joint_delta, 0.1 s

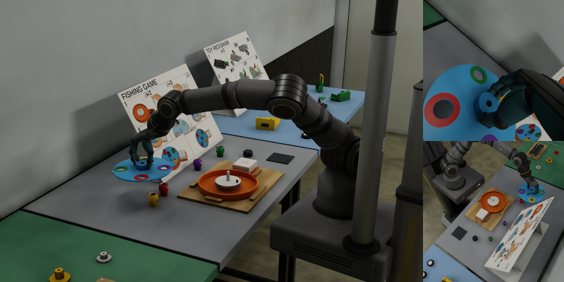R joints -71 43 -61 86 30 38 16, 559 230 111, 0 1 -100, 100 -8 0, 31, tips 13 18 104, 20 62 106, 5 61 105. Torso joints 439. Base. Camera -455 1361 761, 53 -77 -36, -82 -57 0

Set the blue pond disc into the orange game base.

R325529336623444560725485t501515497i499492499m500492498 B500500500
